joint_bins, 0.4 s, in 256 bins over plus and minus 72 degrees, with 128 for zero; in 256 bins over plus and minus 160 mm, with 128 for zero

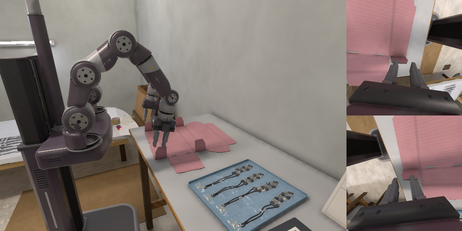R joints -7 18 25 105 1 47 95, 360 -156 83, -26 -1 -97, 97 2 -26, 31. L joints -1 15 29 104 1 46 92, 356 173 82, -26 0 -97, -97 -2 26, 32. Torso joints 604. Base. Camera 230 -939 503, 23 91 -34, 97 -26 -3

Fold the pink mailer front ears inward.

129 136 124 117 128 134 128 90 129 136 124 118 128 134 128 90 128 128 128 128
